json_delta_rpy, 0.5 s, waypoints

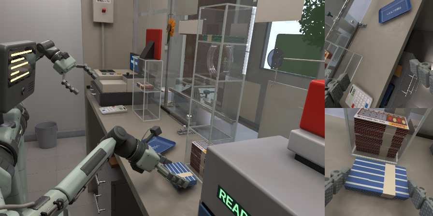R 585 -291 29, 82 -1 -57, -1 -100 0, 109. L 381 258 198, 67 -33 -67, -70 -59 -41, 116. Camera 257 -877 445, 39 87 -29, 92 -39 6

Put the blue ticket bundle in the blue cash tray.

{"right": {"position": {"x": -25.8, "y": 10.8, "z": 43.8}, "rotation": {"roll": -6.9, "pitch": 7.4, "yaw": 6.6}, "grip": 0.86}, "left": {"position": {"x": -0.3, "y": 0.1, "z": 0.2}}}
